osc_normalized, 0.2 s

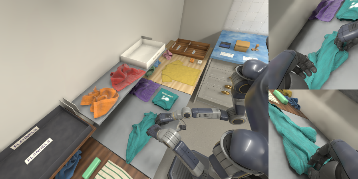R 441 -13 27, 36 21 -91, 78 47 42, 0, tips 16 46 121, 22 59 125, 4 59 124, -13 55 122, -27 57 109. L 382 152 192, 0 0 -100, -87 49 0, 40, tips 15 -19 124, 21 -74 125, 4 -74 125, -13 -75 122, -28 -77 109. Base. Camera 250 497 978, 43 -56 -71, -84 -54 -8

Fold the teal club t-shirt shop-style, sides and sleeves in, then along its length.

[-0.013, -0.008, 0.084, -0.021, 0.001, 0.038, 0.99, 0.000, 0.000, 0.000, 0.000, 0.000, 0.000, 0.000, 0.000, 0.000, 0.000, 0.000, 0.000, -0.002, -0.007, 0.000, 0.000, 0.000, 0.000, 0.000, 0.000, 0.000, 0.17, 0.000, 0.000, 0.000, 0.000, 0.000, 0.000, 0.000, 0.000, 0.000, 0.000, 0.000, 0.000, 0.000, 0.000, 0.000, 0.000, 0.000, 0.000]
